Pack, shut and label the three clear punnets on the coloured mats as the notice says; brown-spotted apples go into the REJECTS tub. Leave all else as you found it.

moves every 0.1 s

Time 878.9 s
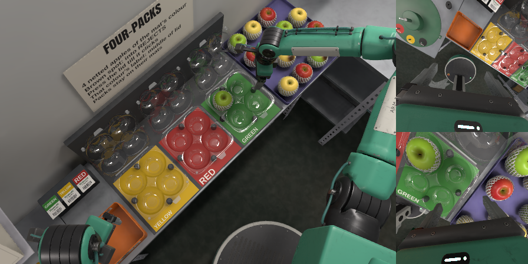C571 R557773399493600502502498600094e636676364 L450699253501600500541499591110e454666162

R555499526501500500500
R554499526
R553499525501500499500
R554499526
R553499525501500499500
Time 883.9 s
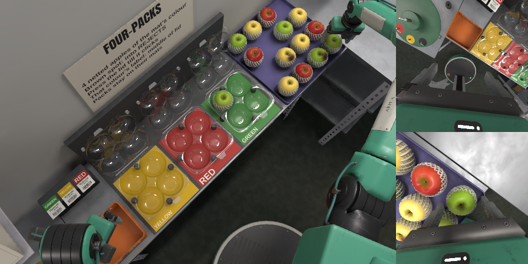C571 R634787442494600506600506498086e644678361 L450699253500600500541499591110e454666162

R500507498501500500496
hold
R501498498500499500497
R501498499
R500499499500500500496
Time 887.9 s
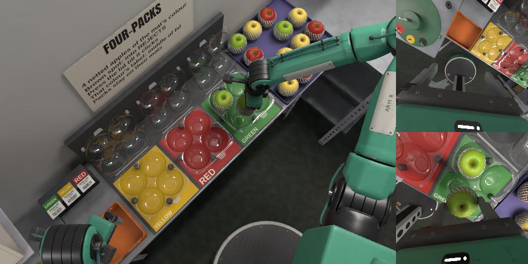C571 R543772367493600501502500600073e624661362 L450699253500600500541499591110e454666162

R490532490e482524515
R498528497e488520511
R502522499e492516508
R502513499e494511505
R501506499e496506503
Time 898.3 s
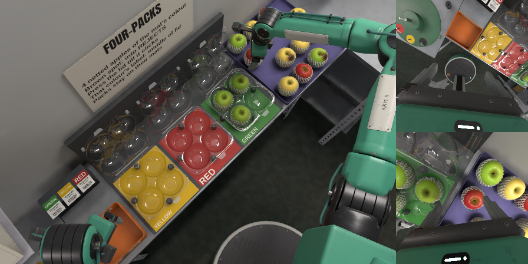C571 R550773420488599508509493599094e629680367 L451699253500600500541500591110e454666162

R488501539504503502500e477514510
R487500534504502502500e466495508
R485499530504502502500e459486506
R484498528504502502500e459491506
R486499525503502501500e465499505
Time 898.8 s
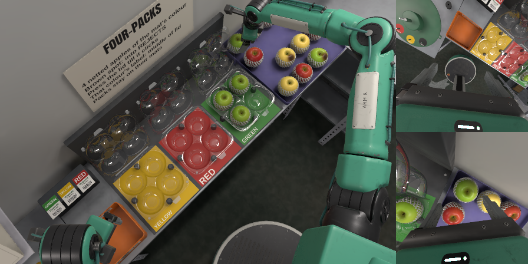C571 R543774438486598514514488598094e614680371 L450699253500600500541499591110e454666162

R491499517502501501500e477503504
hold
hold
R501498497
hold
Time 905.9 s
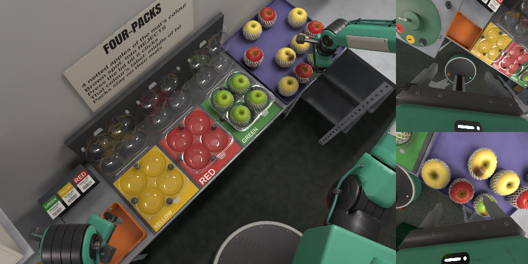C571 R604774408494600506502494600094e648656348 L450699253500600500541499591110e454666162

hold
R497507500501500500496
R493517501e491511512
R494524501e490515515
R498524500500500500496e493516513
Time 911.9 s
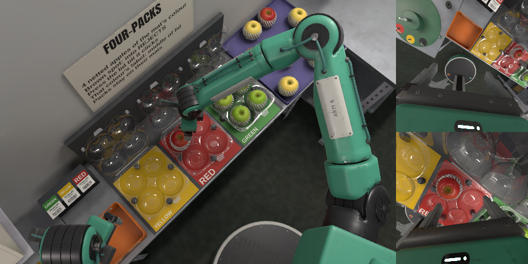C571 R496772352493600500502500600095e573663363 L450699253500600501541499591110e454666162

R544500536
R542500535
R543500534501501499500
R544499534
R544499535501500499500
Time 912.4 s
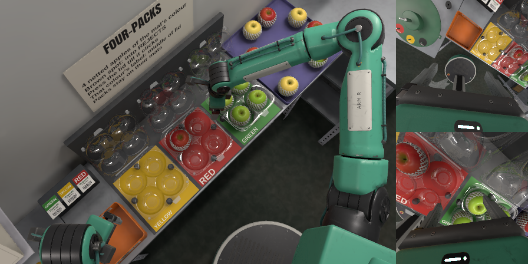C571 R518773371492600502502499600095e601669369 L450699253501600500541499591110e454666162

R543499535
R543499535501500499500
R543499533
R532499524501501499500e535530498
R521499516e523525498
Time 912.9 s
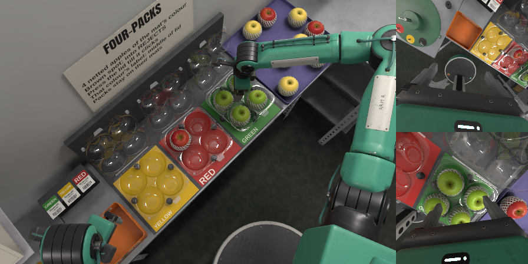C571 R537773387493600502502498600095e627686369 L451699253500600500541499591110e454666162

R515498511e516529499
R514498510e522554497
R514499508e521577493
R514501508e512567492
R521501513500500499500e511543490
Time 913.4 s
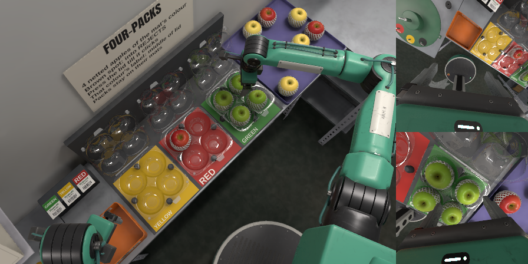C571 R543773393493600503502497600095e637715367 L451699253500600500541500591110e454666162

R530499522
R539499529
R543499533
R544499535
R542499535501500499500
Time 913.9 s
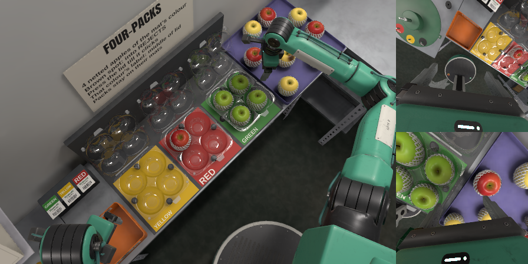C571 R564773410493600503502497600095e644732359 L451699253500600500541499591110e454666162

R542499535502500499500
R542498535
R542498535
R542498535
R542498535
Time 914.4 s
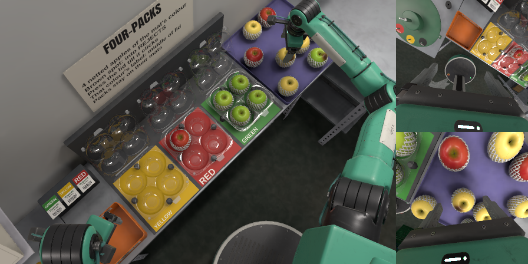C571 R587774429493600504502496600095e648735356 L450699253500600500541499591110e454666162

R542498536e500489504
R542498536502500499500e499485506
R543497536
R543497536
R543496536
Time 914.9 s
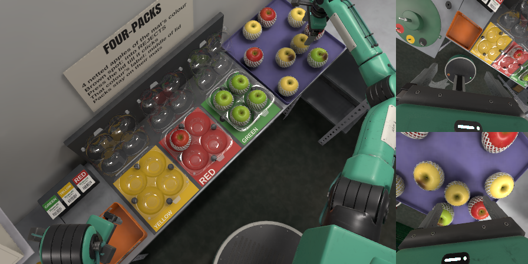C571 R609775448493600505502496600095e647730358 L450699253500600500541499591110e454666162

R538496532
R530496525502500499500
R520496516
R510496507
hold
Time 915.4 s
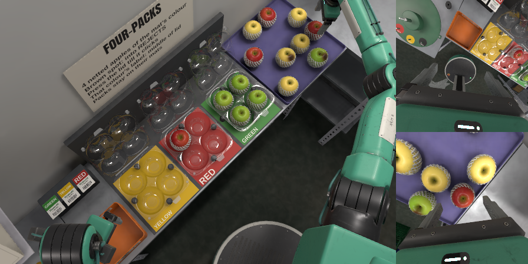C571 R619774457494600506502494600095e642722363 L450699253500600500541499591110e454666162

hold
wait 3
R500498497
hold
hold
hold
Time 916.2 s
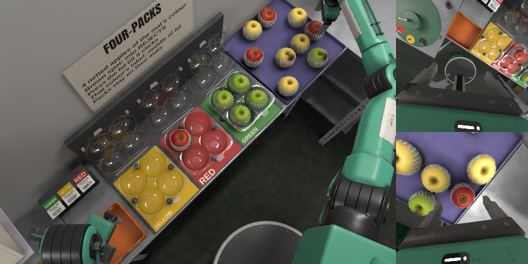C571 R619774457494600506502494600095e642722363 L450699253500600500541499591110e454666162

R504507499500500500496
R506516500
R506523500500500500496
R502523499
R501521498501500500496
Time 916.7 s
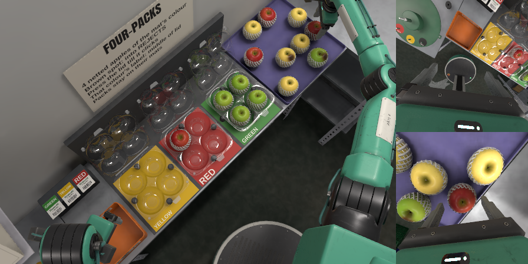C571 R621785458494600506502494600082e641724363 L450699253500600500541499591110e454666162

R501516498
R501508497500500500497
hold
hold
R501499498501500500496
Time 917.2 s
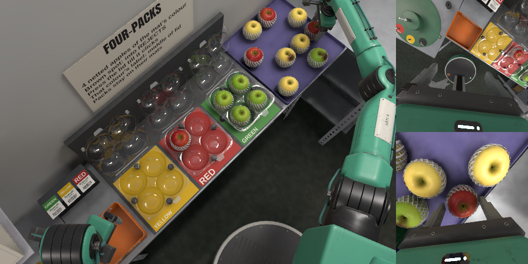C571 R621788458494600506502494600075e640725363 L450699253500600500541499591110e454666162

hold
R501499497500500501496
hold
R500495497500500500496
R500484497
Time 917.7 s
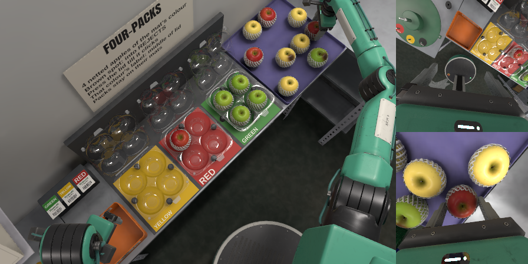C571 R621788458494600506502494600073e640726363 L450699253500600500541499591110e454666162

R499470497
R494457492
R487452484
R477460473499500500500
R468473464
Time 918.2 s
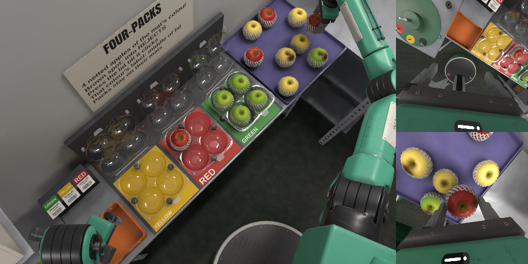C571 R614768451494600506502494600073e645725360 L450699253500600500541499591110e454666161

R463487459499500501500
R462495456
R461500455
R461500455e505513492
R461500455498499501500
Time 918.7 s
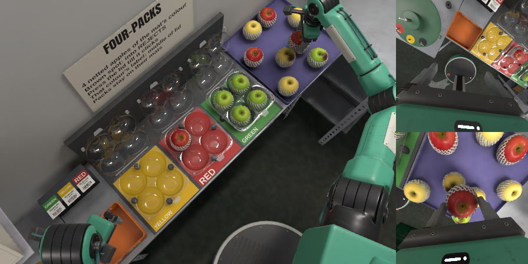C571 R595766429494600506503494600073e650736354 L450699253500600500541500591110e454666162

R461500455e504501497
R460500455e504496499
R461499455e501496501
R461499455499500501500e497497503
R461499456
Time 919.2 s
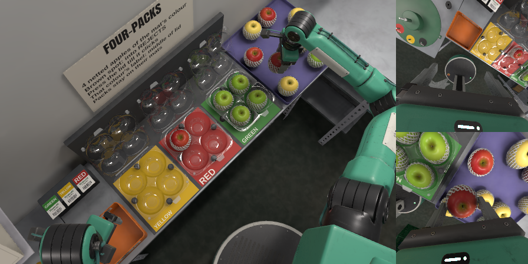C571 R575766407494600505502495600073e651736353 L450699253500600500541499591110e454666162

R461500456
R461499455
R462499455498500501500
R462499455e486479516
R462499456e484470519
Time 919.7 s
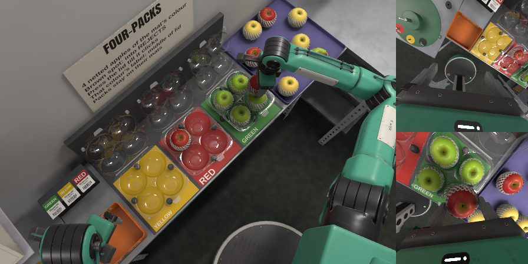C571 R555766384494600503502497600073e646731358 L450699253500600500541500591110e454666162

R462498456e481462521
R462498456e476448523
R463498457
R464498458e458406521
R465498459e448409513
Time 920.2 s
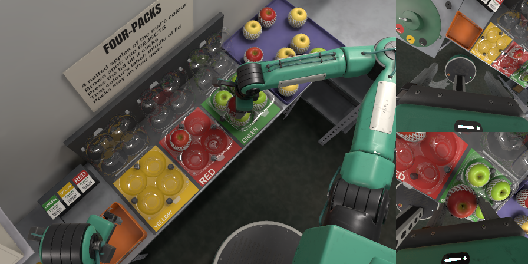C571 R535765363494600503502497600073e632699369 L450699253500600500541500591110e454666162

R463500456499500501500e437423506
R461498457e435439501
R461498456499500501500e434455497
R461498456498500501500e433464493
R461500456e434472490
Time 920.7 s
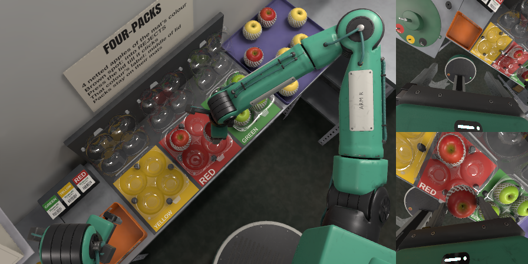C571 R515766340494600501502499600073e599669369 L450699253500600500541500591110e454666162

R462502457499500501500
R466513461
R472524468
R484532481
R494532493
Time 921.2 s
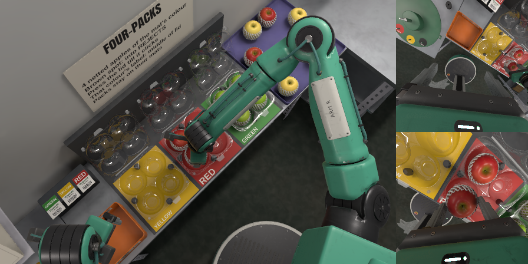C571 R501777324494600500502500600073e570665363 L450700253501600500541499591110e454666162

R501529499
R501521500500500501500
R501511500
hold
R500499499
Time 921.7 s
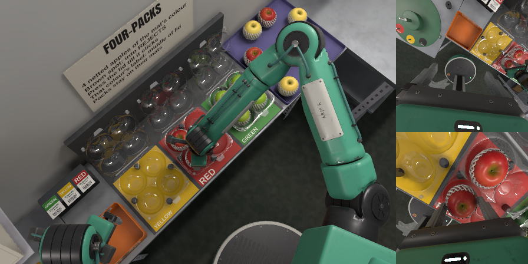C571 R501785325493600500502500600073e565669363 L450699253500600500541499591110e454666162

hold
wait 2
R501499500
R502499500
hold
R501498500
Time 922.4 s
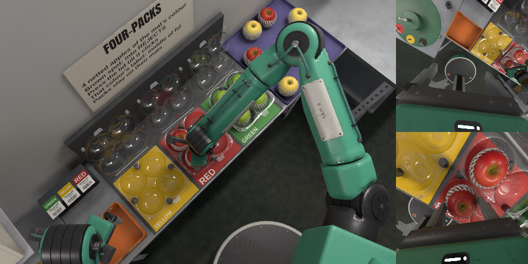C571 R501785325493600500502500600073e565669363 L450699253500600500541499591110e454666162

hold
hold
R501499498500500500521
hold
hold
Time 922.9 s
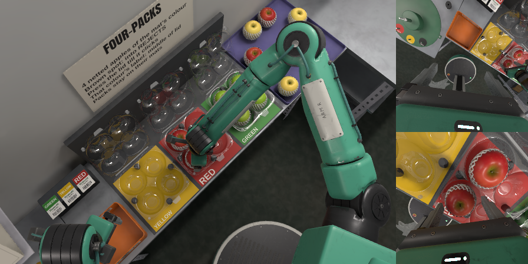C571 R501785325493600500502500600094e565669363 L450699253500600500541499591110e454666162

hold
R501493499
R501481499
R505471506
R513468519
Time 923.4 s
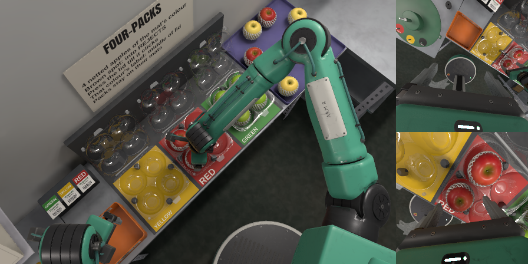C571 R502778326493600500502500600094e569666364 L450699253501600500541499591110e454666162

R522475531
R528487540501500500500e550509513
R531496544e549516512
R531500545501501499500e548518510
R531499545e547520507
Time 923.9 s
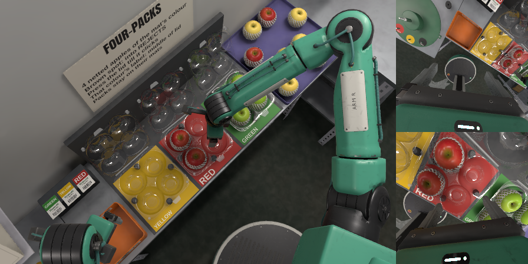C571 R515772347493600501502499600094e597671370 L450699253500600500541499591110e454666162

R530499544502500499500e546522505
R531499545
R531499545
R531498545
R531498545502501499500e540539496
